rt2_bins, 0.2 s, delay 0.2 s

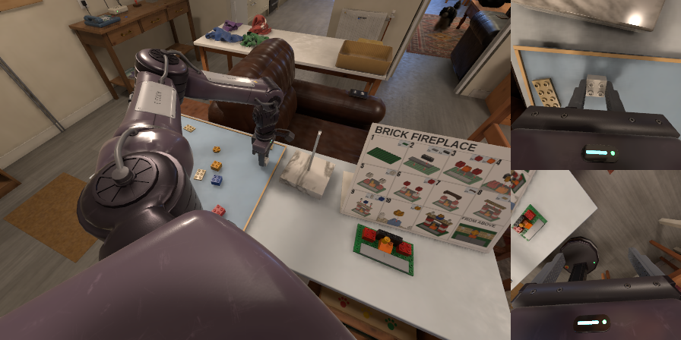R 472 -302 353, 3 -2 -100, -9 -100 1, 110. L 450 490 28, 0 0 -100, -87 -49 0, 30. Base. Head 54 50. Camera 101 63 636, 37 51 -77, 81 -59 0

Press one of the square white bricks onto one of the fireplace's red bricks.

0 128 128 128 128 128 128 0 123 95 137 128 128 128 255 128 128 128 128 128
